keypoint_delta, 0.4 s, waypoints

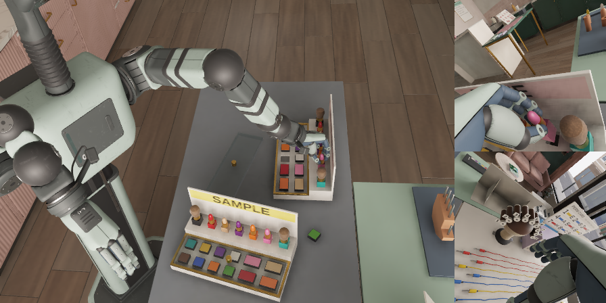R -266 671 418, 0 100 0, 75 0 -66, 81, tips 13 -10 103, 18 89 104, 3 90 105, -11 90 102. L 173 1012 902, 23 95 -21, -78 5 -62, 10, tips 13 -28 104, 20 -50 105, 5 -51 105, -8 -36 47. Base. Camera 1120, -8 72 69, 99 10 0

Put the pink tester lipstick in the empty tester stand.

R500500500500500500500500500 L498506504511497499495499488t501492498i498505499m501503499r500501501 B500500500
